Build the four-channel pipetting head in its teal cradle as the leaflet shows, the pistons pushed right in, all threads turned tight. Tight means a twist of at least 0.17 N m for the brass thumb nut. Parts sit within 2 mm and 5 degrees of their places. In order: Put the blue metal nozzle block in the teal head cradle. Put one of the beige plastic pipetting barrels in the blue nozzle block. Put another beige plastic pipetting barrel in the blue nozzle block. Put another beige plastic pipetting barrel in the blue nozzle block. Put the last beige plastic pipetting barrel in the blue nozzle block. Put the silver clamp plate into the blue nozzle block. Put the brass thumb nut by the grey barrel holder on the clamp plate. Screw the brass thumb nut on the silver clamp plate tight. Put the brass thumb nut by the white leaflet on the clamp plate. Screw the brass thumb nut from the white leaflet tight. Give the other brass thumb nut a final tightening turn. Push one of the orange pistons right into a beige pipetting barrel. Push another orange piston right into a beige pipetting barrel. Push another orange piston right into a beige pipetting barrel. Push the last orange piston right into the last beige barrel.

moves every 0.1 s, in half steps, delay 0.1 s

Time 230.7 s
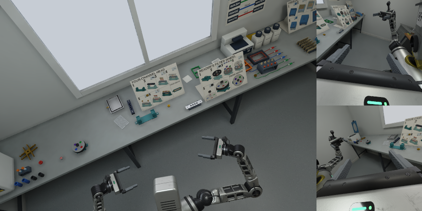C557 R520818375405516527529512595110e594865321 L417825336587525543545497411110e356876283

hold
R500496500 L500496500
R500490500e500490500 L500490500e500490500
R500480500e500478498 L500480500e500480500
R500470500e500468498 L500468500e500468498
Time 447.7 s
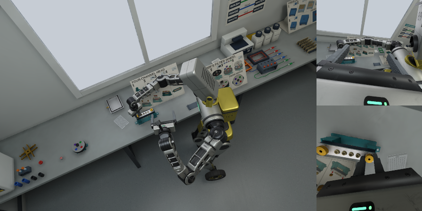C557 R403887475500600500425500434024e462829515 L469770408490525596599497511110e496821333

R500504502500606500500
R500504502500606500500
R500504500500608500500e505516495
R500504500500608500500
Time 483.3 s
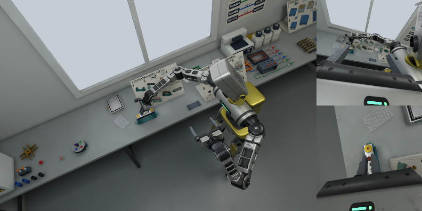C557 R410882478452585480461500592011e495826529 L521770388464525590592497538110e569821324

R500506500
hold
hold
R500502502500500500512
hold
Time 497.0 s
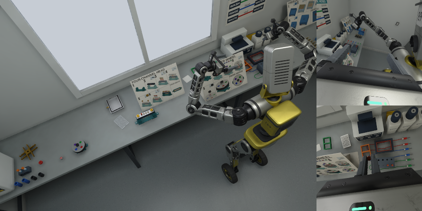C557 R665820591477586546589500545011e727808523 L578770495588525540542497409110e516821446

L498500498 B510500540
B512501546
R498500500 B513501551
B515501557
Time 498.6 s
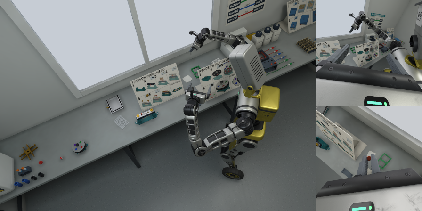C557 R516820578450586515529500596011e612808577 L526770450532525591595497468110e518821372

B521501583
B521502581
B520502579
B519501576
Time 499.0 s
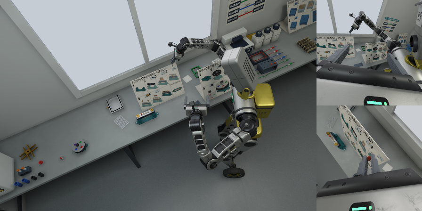C557 R477820551448586502504500600011e570808573 L519770429508525596600497492110e531821352

B518501572
B517501568
B516501564
R502500500 B515501559
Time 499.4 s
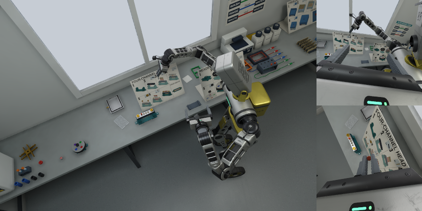C557 R451820521449586491483500599011e536808562 L517770410487525596599497514110e546821337

R502500502 L500500502 B513501553
B512501548
B511500542
B509500536
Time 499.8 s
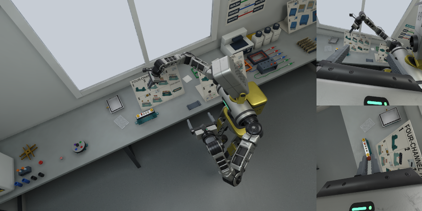C557 R436820495451585483468500595011e512808548 L519770397473525593596497529110e559821329

R500500502 B507500530
B506500523
B504500516
R499500504 L498500502 B502500509
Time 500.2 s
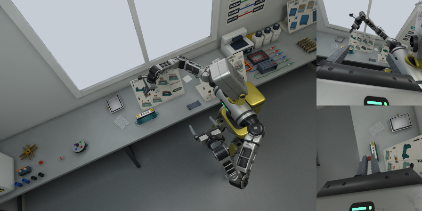C557 R430820481452585479460500592011e500808539 L520770389465525590593497537110e566821325

R501500504
hold
hold
hold
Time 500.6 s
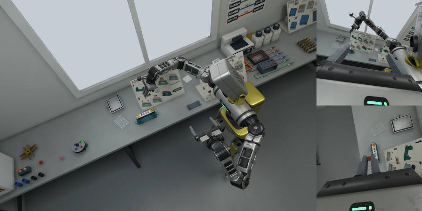C557 R429820480453585479459500591011e498808538 L521770389464525590593497538110e568821324

R492536502
R485572505500502500500
R479596506
R477602507
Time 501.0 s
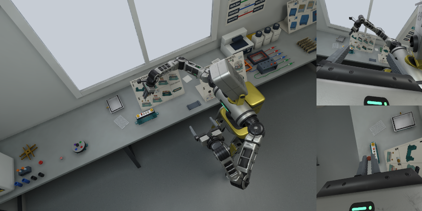C557 R427830481453585479460500592011e500810539 L521770389464525590593497538110e568821324

R477606507500502500500
R481606506
R485606505500502500500
R487600505
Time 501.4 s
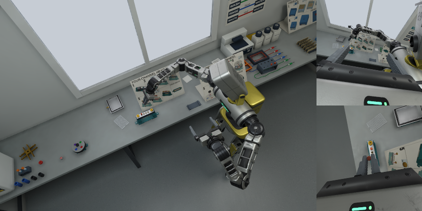C557 R422853482453586480461500592011e502815541 L520770389464525590593497538110e568821324

R493580504500502500500
R496556503
R500528500
hold
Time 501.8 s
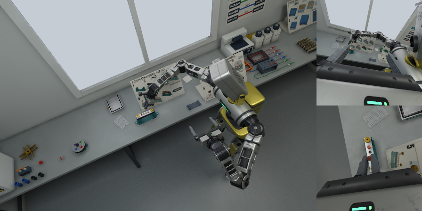C557 R421869483452586480462500592011e502820540 L520770389464525590593497538110e568821324

hold
hold
R500500500
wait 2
R484504493
R470508486
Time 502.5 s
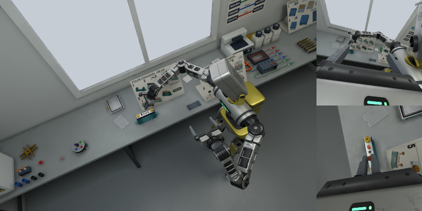C557 R420869482452586480462500592011e502820540 L521770389464525590593497538110e568821324

R468508484
R475508489
R487510495
R496514499
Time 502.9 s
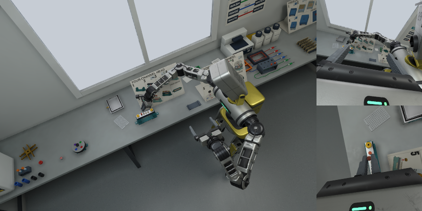C557 R414871480452586480462500592011e498823535 L520770389464525590593497538110e568821324

R500518500
R500518500
R500512500
hold
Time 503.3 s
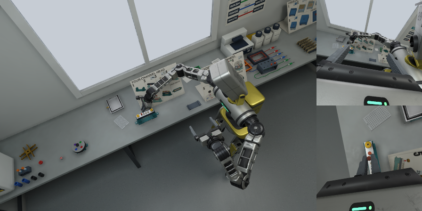C557 R414875480452586480462500592011e498824534 L521770389464525590593497538110e568821324

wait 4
R500498500
hold
hold
hold
R500522500
R502544500
R502550500
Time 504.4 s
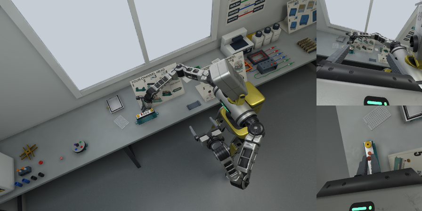C557 R414876480452586480462500592011e498824534 L521770389464525590593497538110e568821324

R500540500e499506496
R500522500
hold
hold
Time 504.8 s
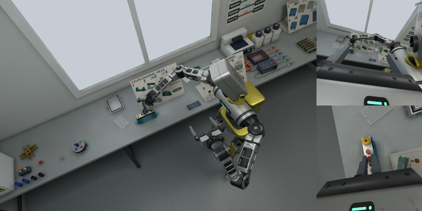C557 R414885480452586480462500592011e498826533 L521770389464525590593497538110e568821324

R500500500500500500512
hold
hold
hold
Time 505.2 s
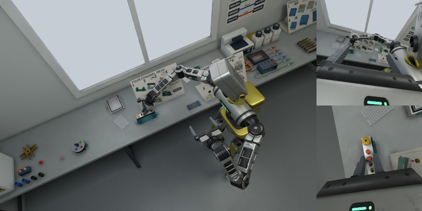C557 R414885480452586480462500592023e498826533 L521770389464525590593497538110e568821324

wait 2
R502468500
R502432500500502500500
R509410502
R515404503500504498500
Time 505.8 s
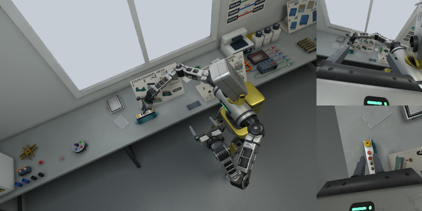C557 R415875480452585481463500593023e498824534 L521770389464525590593497538110e568821324

R517400505
R519400504502504498500
R521400504
R523400501500504498500
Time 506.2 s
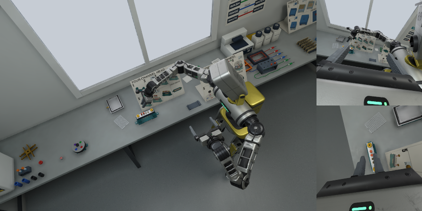C557 R419854481452586482465500594023e499818537 L521770389464525590593497538110e568821324

R523404503500504498500
R522410506
R517430505502502500500
R513454501
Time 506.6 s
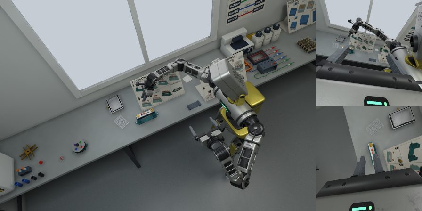C557 R424833481452586483467500594023e498812538 L521770389464525590593497538110e568821324

R506478499500502500500
hold
R500500500
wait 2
B499500496
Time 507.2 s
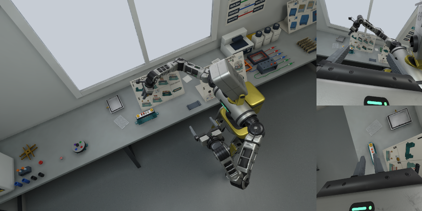C557 R425829481452586484468500595023e498811537 L521770389464525590593497538110e568821324

B497500490
B496500484
B494500477
R500500502 B492500470
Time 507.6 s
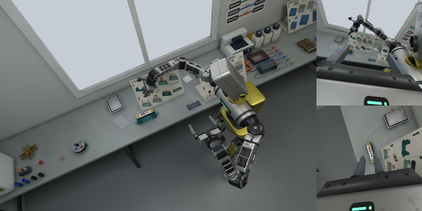C557 R427829488452586486472500596023e501811540 L520770392467525591594497534110e565821325

B491500463
L500500502 B489501457
B487501451
R500500502 B486501446
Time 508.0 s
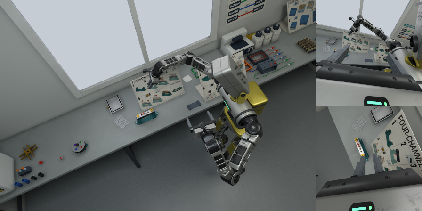C557 R438829508450586492483500599023e516811550 L518770402478525594597497523110e556821330

B485501441
L500500502 B484501436
B483501431
B482501427
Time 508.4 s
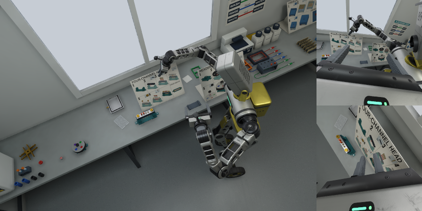C557 R458829537450586501501500600023e542811564 L518770418496525597600497505110e543821340

B481501424
B480501422
R502500500 L500498500 B479502419
B478502417
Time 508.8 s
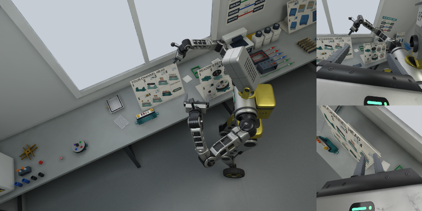C557 R491829568451586512524500597023e577811575 L522770438518525595598497482110e528821356

L500500500 B478502416
B479501415
R500500500 B479501415
L500500500 B479502415
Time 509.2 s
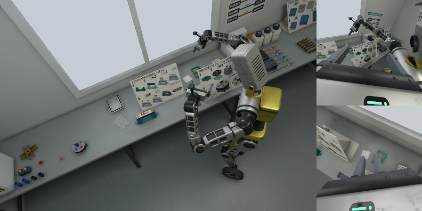C557 R534829592456586524548500588023e620811576 L531770459542525587591497458110e517821377

B478502416
B479502418
B480501420
B481501423
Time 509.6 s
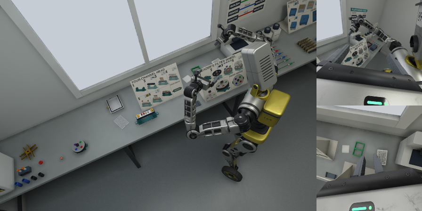C557 R582829603463586534568500573023e661811567 L545770476562525574577497437110e511821400

B481501426
B482501430
B483501434
R498500500 B484501439
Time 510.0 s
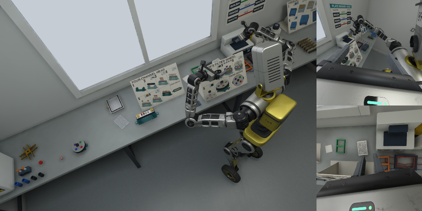C557 R619829604470586541581500559023e694811551 L559770486575525561563497423110e511821422

B485501444
B487501449
L498500498 B489501455
R498500500 B490500461
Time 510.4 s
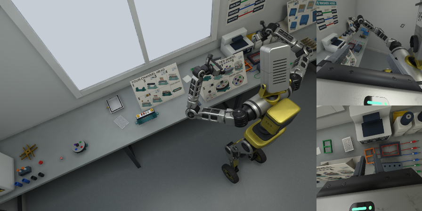C557 R656829598479586546591500542023e717811534 L574770493585525546548497412110e514821438

B492500467
R498500500 B494500473
B495500480
B496500488
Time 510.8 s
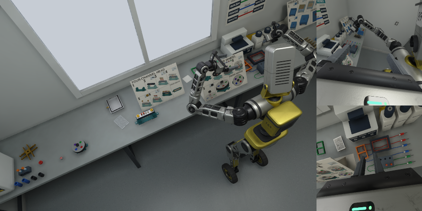C557 R672829593483586548594500533023e728811522 L581770496589525537539497408110e517821447

R498500500 L500500498 B498500495
hold
hold
R500500500
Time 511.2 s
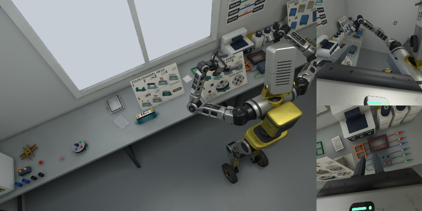C557 R675829592484586548595500532023e731811519 L583770496590525536538497408110e518821449

hold
hold
hold
R513528495500508500500
R527560490500518500500
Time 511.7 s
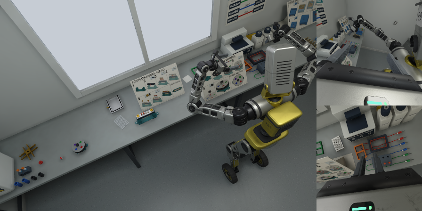C557 R675829592484586548595500532023e731811519 L583770496590525536538497408110e518821449

R538580486500524500500
R540586484500526500500
R541590483502526500500
R543590483502526500500
